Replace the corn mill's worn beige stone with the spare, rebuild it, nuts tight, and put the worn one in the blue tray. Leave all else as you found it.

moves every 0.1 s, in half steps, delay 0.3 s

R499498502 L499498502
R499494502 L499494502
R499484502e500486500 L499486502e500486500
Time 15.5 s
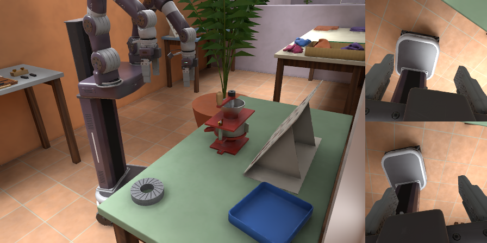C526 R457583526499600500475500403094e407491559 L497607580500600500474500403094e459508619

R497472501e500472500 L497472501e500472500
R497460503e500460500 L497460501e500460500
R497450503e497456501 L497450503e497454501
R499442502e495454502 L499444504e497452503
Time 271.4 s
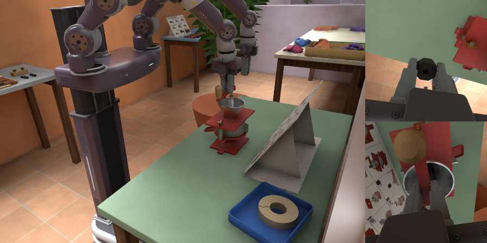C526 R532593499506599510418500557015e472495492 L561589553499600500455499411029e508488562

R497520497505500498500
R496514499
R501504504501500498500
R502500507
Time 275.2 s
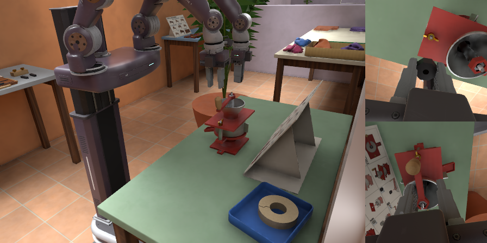C526 R515582487504600504414502551032e458479487 L547590525499600501455501411029e500486546

R411498442494490504500 L475498452
R426498452495492502500 L485500477
R447498466497494503500
R470500483 L499498502
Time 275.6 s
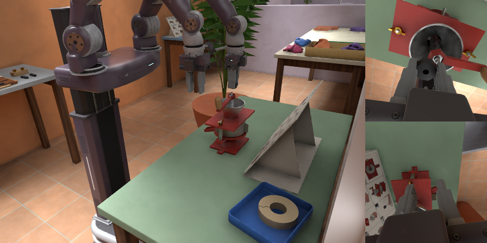C526 R496582474502600502411500545032e447473481 L539590509499600501455501411029e496487538

hold
hold
hold
R497498501 L497506501
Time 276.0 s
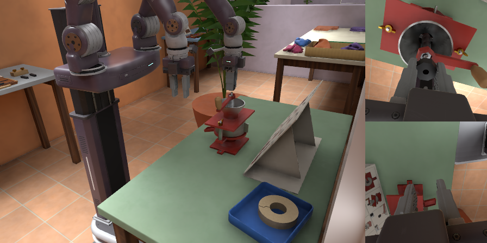C526 R486582468501600501409500542032e443471480 L538590507499600501455500411029e496487538

L498514499498498499500
L500516500
L500514500
L499508502
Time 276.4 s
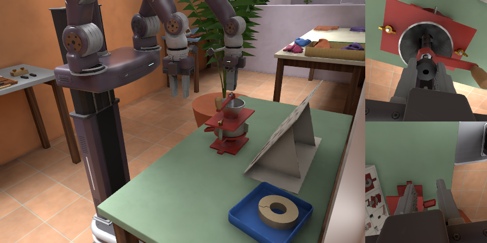C526 R486582468500600501409500542032e443471480 L538591507499600501455500411029e497488538

L497502501
hold
hold
L497504501
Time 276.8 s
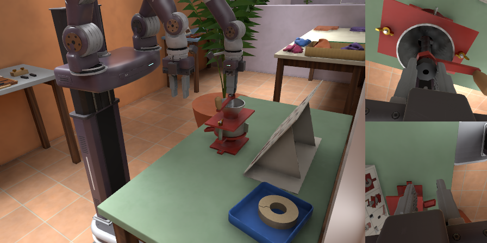C526 R487582468500600501409500542032e443471480 L538594507499600500456499410029e497489537

L497508501501508498500
L497506501501548498500
L497500501500592500500
L498500499500612500500
L496500499500614500500
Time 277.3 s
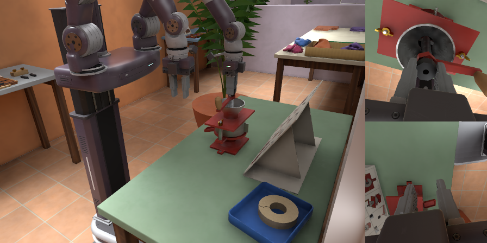C526 R487582468500600501409500542032e443471480 L538595507500600500450500413029e498490537

L496500499500614500500
L496500499500616500500
L496500499500616500500
L496500499500616500500
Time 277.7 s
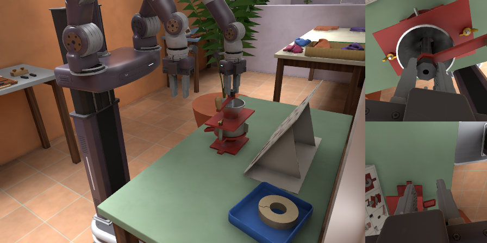C526 R487582468500600500409500542032e443471480 L538595508500600500403500478029e498490537

L494500500500616500500
L494500500500614500500
L494500500500614500500
L494500500500616500500
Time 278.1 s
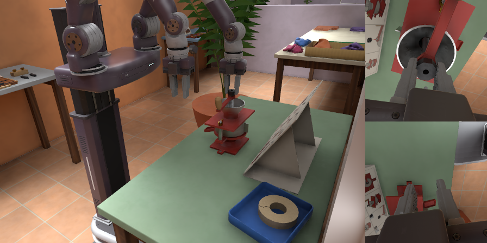C526 R487582468500600500409500542032e443471480 L539595508500600500420500560029e498490537

L494500500500618500500
L494500500500608500500
L493500502500566500500
L493500502500524500500
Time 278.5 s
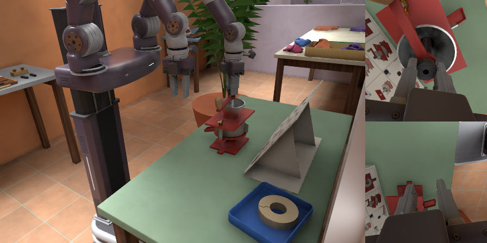C526 R487582468500600501409500542032e443471480 L539595507500600500505500600029e498490537

hold
hold
hold
L493500502500500500514
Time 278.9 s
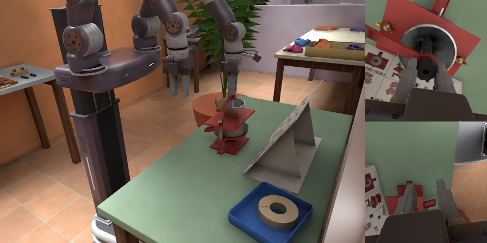C526 R487582468500600501409500542032e443471480 L539595507500600500534500594029e498490537

hold
L496498501
hold
L500498500501472498500
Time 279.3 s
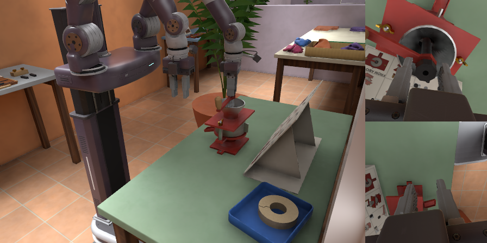C526 R486582468500600501409500542032e443471480 L538595507500600500535500594043e498490537

L499498502500424500500
L499498502500392500500
L499498502500382500500
L497498501500382500500
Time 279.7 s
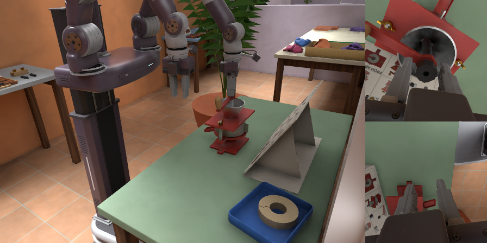C526 R487582468500600501409500542032e443471480 L538595507500600500509500600043e498490537

L497498501500378500500
L497498501500380500500
L497498501500380500500
L497498501500380500500
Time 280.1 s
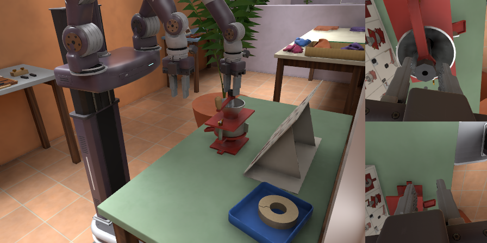C526 R486582468500600501409500542032e443471480 L538595507500600500421500561043e498490537

L497500501500380500500
L497500501500380500500
L497498501500380500500
L498498499500380500500
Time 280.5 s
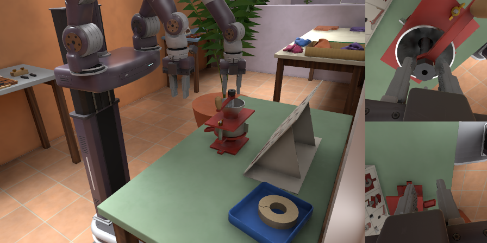C526 R486582468500600501409500542032e443471480 L538595507500600500401500487043e498490537

L498498499500380500500
L499498502500380500500
L499498502498380499500
L497498501498380499500
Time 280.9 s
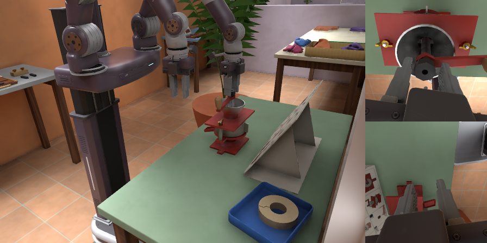C526 R486582468500600501409500542032e443471480 L538595507500600500448500415043e498490537

L497498501500380500500
L497498501500378500500
L498498499500382500500
L497498501498396499500
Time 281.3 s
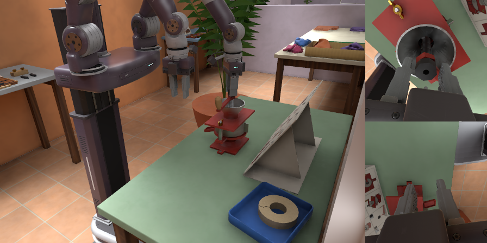C526 R486582468500600501409500542032e443471480 L538595507500600500546500411043e498490537

L499498502498418499500
L499498502500450500460
L497498501500478500460
L495498502500496500471
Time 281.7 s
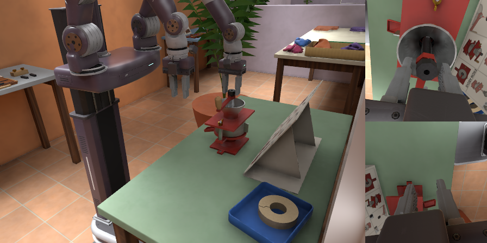C526 R486582468500600501409500542032e443471480 L538595507500600499590500457043e498490537

hold
L496498501500526500500
L496500501500572500500
L496500501500604500500
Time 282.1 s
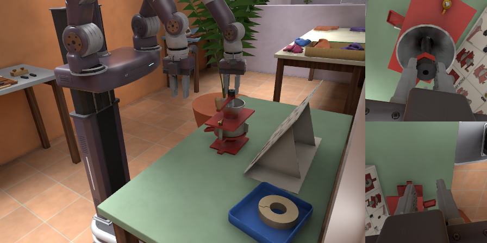C526 R487582468500600501409500542032e443471480 L538595507500600500593500464029e497490537

L496500501500616500500
L496500501500618500500
L496500501500618500500
L496500501500616500500
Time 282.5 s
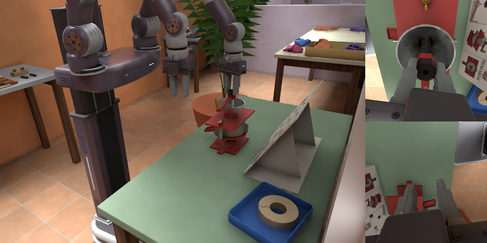C526 R487582468500600501409500542032e443471480 L538595507500600499554500416029e498490537

L496500501500616500500
L496500501500618500500
L496500501500618500500
L496500501501618498500
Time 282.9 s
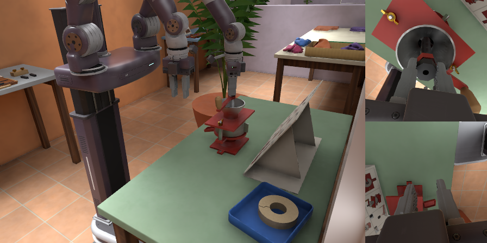C526 R487582468500600501409500542032e443471480 L538595507499600500472500404029e498490537

L496500501501618498500
L496500501500616500500
L496500501500616500500
L496500501501618498500
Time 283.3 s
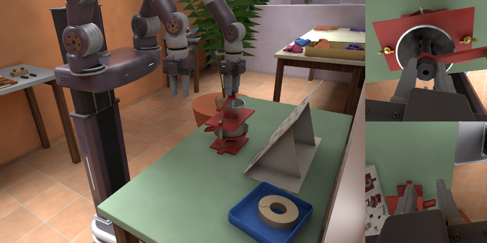C526 R487582468500600501409500542032e443471480 L538595507499600500409500459029e498490537

L496500501500618500500
L496500501500616500500
L496500501500618500500
L496500501500618500500
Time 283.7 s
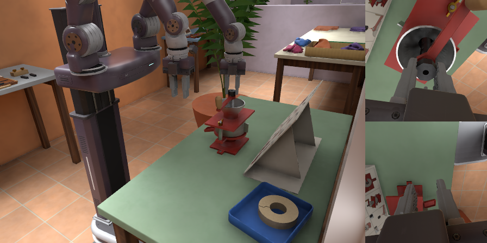C526 R487582468500600501409500542032e443471480 L539595507500600501409499541029e498490537

L496500501498616499500
L496500501498616499500
L496500501500616500500
L496500501500590500500
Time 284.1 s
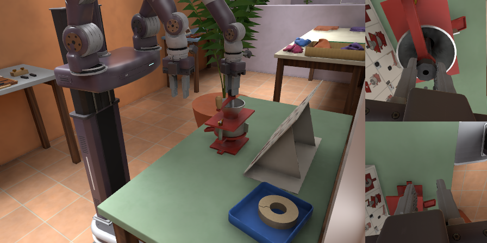C526 R487582468500600501409500542032e443471480 L539595507500600501483499598029e498490537

L496498501498546499500
hold
L496498501500504500500
hold
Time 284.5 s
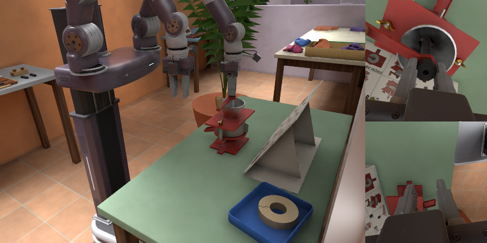C526 R487582468500600501409500542032e443471480 L539595507500600500532500595029e498490537

hold
L496498501500502500514
hold
hold
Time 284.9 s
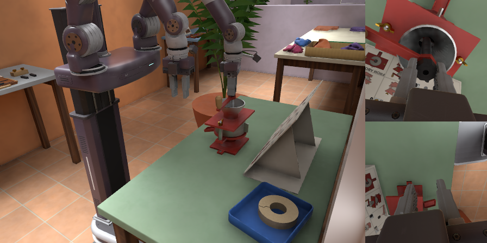C526 R487582468500600501409500542032e443471480 L539595507500600500533499594029e498490537

hold
L499500502498474499500
L499500502498426499500
L497498501500390500500
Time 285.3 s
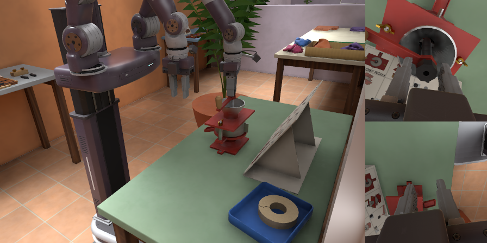C526 R486582468500600501409500542032e443471480 L538595507500600500534499594043e498490537

L497498501500380500500
L497498501500380500500
L497498501500380500500
L497498501500380500500
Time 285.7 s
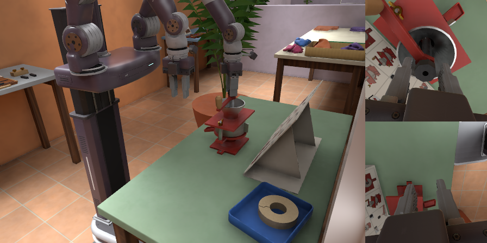C526 R486582468500600501409500542032e443471480 L538596507501600500455500590043e498490537

L497498501500382500500
L497498501500382500500
L497498501500378500500
L499498502499378502500
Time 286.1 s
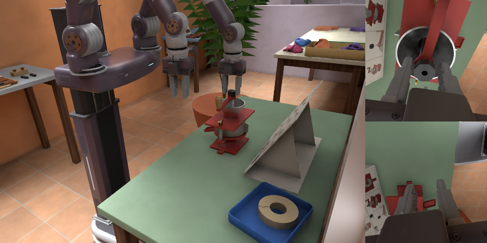C526 R486582468500600501409500542032e443471480 L538595507500600501405500532043e498490537

L499498502497378501500
L497500501500382500500
L497498501500380500500
L498498499500380500500
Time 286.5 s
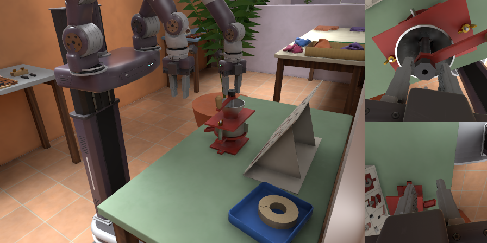C526 R486582468500600501409500542032e443471480 L538595507499600500423500436043e498490537

L498498499500380500500
L497498501500380500500
L497498501498380499500
L497498501498382499500
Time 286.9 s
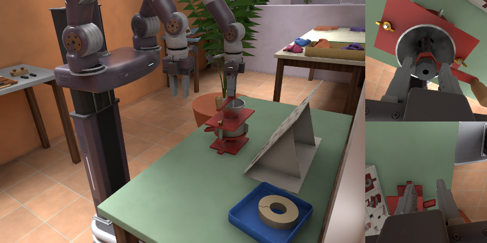C526 R486582468500600501409500542032e443471480 L538595507499600500502500400043e498490537

L499498502500380500500
L499498502500392500500
L498498499500416500500
L498498499500448500460
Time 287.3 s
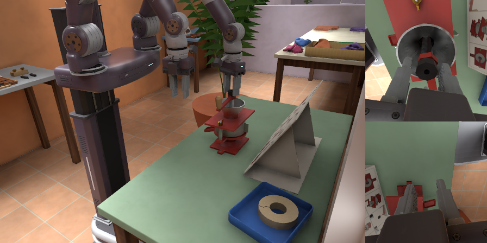C526 R486582468500600501409500542032e443471480 L538595507500600500572500431043e498490537

L497498501500476500460
L497500501500494500460
hold
L499498502
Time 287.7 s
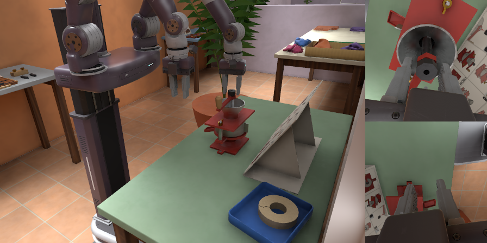C526 R486582468500600501409500542032e443471480 L538595507500600500595500467043e498490537

hold
L495498502500500500490
L497498503500500500490
L497498503500526500490
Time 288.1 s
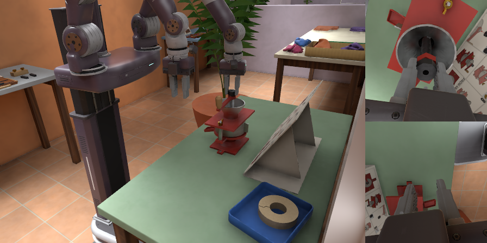C526 R487582468500600501409500542032e443471480 L538596507500600500595500467029e498490537

L497498503500572500500
L497498503500604500500
L497498503500614500500
L497498503500616500500
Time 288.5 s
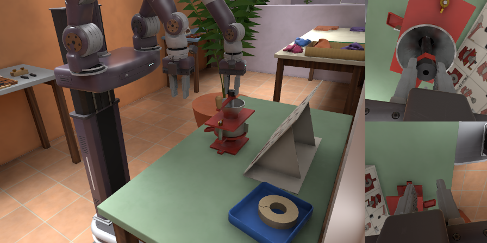C526 R486582468500600501409500542032e443471480 L538596507500600500578500437029e498490537

L497498501500616500500
L497498501500614500500
L497498501500616500500
L497498501500614500500
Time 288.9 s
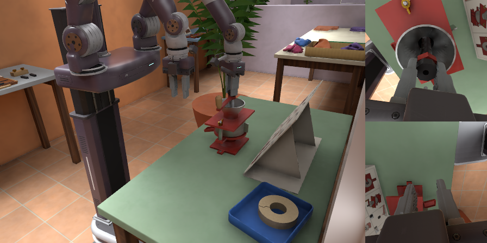C526 R486582468500600501409500542032e443471480 L538596507499600500515500401029e498490537

L497498501500616500500
L497498501500614500500
L497498501500614500500
L496498501500614500500
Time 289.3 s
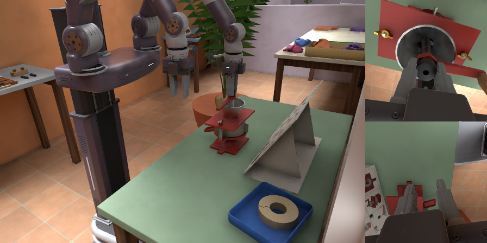C526 R487582468500600501409500542032e443471480 L538596507499600500426500433029e498490537

L496498499500614500500
L496498499500614500500
L496498501500614500500
L496498501500616500500
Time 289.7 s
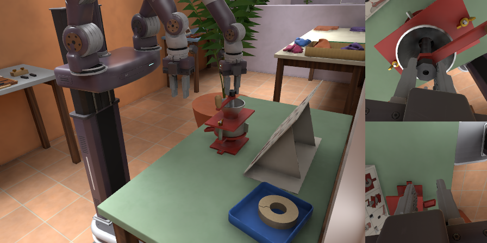C526 R487582468500600500409500542032e443471480 L539596508500600501401499511029e498490537

L494498500500614500500
L494498500500614500500
L494498500500616500500
L494498500500614500500
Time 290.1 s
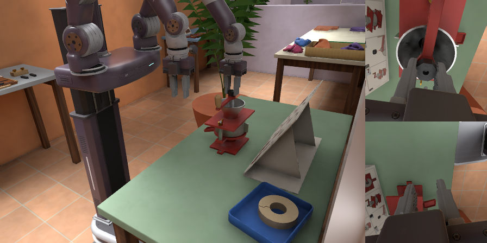C526 R487582468500600501409500542032e443471480 L539596507500600501435499576029e498490537

L494498500500614500500
L494498500500590500500
L493498502500544500500
hold
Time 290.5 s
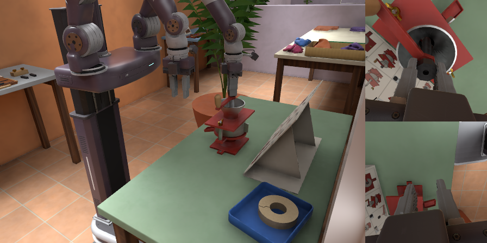C526 R487582468500600501409500542032e443471480 L539596507500600500515499599029e498490537

hold
L493496502500500500514
hold
hold
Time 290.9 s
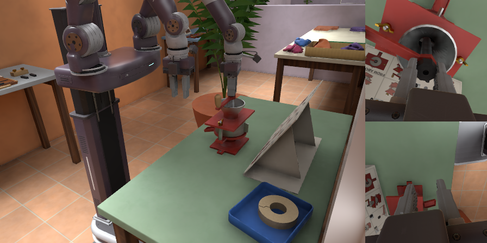C526 R487582468500600501409500542032e443471480 L539596507500600500534500594029e498490537

hold
L502500501500490500500
L502500501500450500500
L499498502498406499500
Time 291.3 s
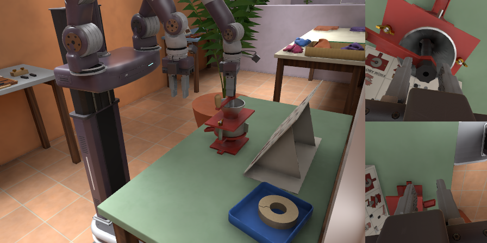C526 R486582468500600501409500542032e443471480 L538595507500600500534499594043e497490537

L497498501498384499500
L496498501500380500500
L497498501500380500500
L497498501500380500500
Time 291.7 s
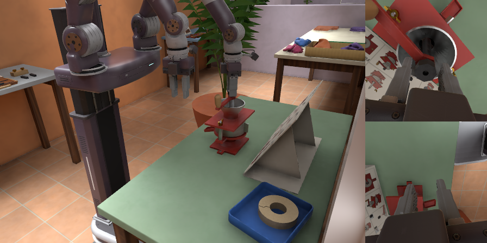C526 R486582468500600501409500542032e443471480 L538596507500600500477500597043e498490537

L497498501500380500500
L497498501500380500500
L499498502499382502500
L499498502499380502500
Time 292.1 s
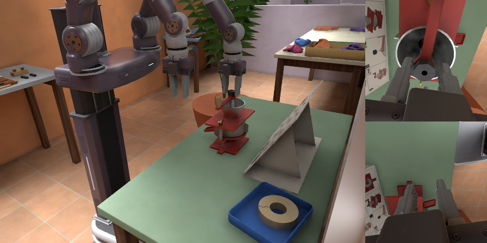C526 R487582468500600501409500542032e443471480 L538596507500600500409500541043e498490537

L497500501500382500500
L498500499500380500500
L498498499500380500500
L497498501500380500500
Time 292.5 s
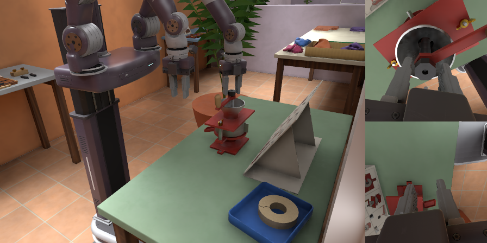C526 R486582468500600501409500542032e443471480 L538596507500600500411500455043e498490537

L497498501500380500500
L497498501498378499500
L497498501498378499500
L497498501500380500500
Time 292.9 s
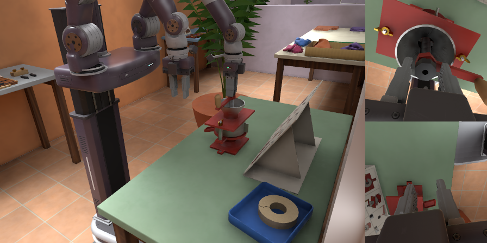C526 R486582468500600501409500542032e443471480 L538596507499600500491500400043e498490537

L499498502500382500500
L500498500500384500500
L497498501500406500500
L497498501498434499460
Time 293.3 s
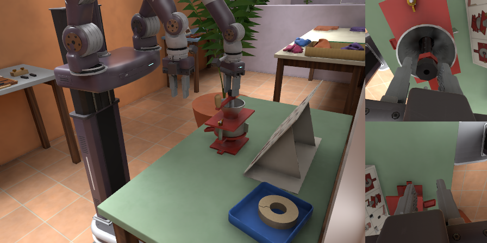C526 R486582468500600501409500542032e443471480 L538596507500600500572500431043e498490537

L497498501498466499460
L497498501500490500467
hold
L497498503500508500500
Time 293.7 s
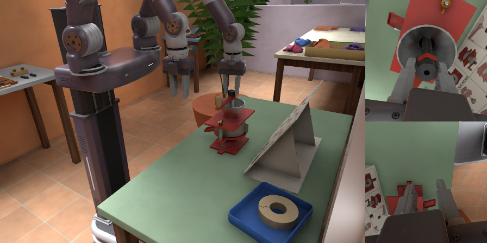C526 R487582468500600501409500542032e443471480 L538596507500600499594500466029e498490537

L497498503500548500500
L497498503502592501500
L497498503502612501500
L497498503500614500500
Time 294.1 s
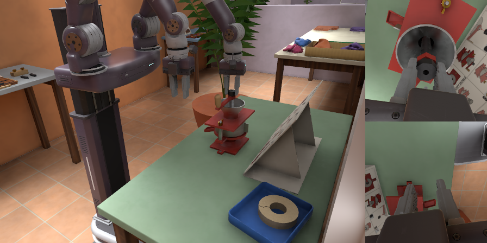C526 R486582468500600501409500542032e443471480 L538596507500600499588499453029e498490537

L497498503500616500500
L497498501503614499500
L497498501501616498500
L497498501501614498500
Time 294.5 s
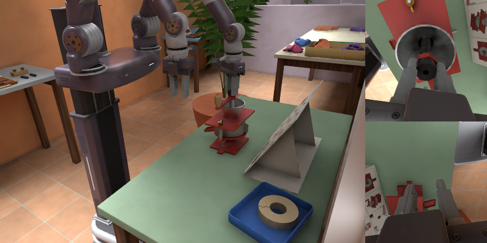C526 R487582468500600501409500542032e443471480 L538596507499600499524499403029e498490537

L497498501501616498500
L497498501501616498500
L497498501501614498500
L496498501501612498500
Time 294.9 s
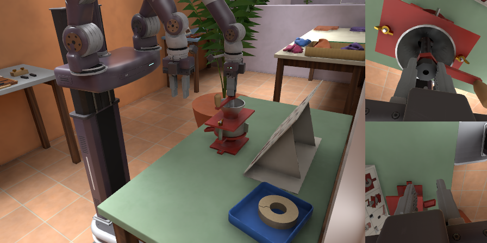C526 R487582468500600501409500542032e443471480 L538596507499600500442499419029e498490537

L496498501501614498500
L496498499499614497500
L496498499499616497500
L496498501499614497500
